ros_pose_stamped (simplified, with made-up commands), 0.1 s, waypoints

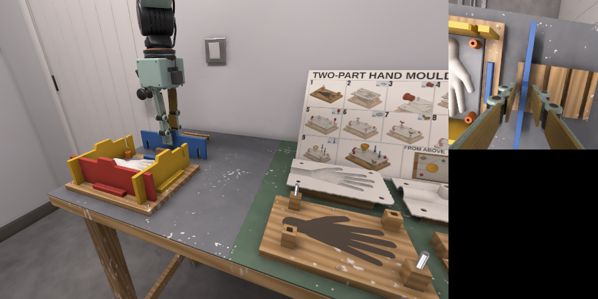R 843 134 71, 0 0 -100, 78 -63 0, 30. Camera 164 131 308, 88 -24 -41, -27 -96 -2
pose: {position: {x: 0.8430, y: 0.1342, z: 0.0705}, orientation: {x: -0.902, y: -0.433, z: 0.001, w: 0.002}}
gripper: {position: 0.0303}

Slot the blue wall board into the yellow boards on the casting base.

pose: {position: {x: 0.8437, y: 0.1346, z: 0.0711}, orientation: {x: -0.902, y: -0.433, z: 0.000, w: 0.001}}
gripper: {position: 0.0004}
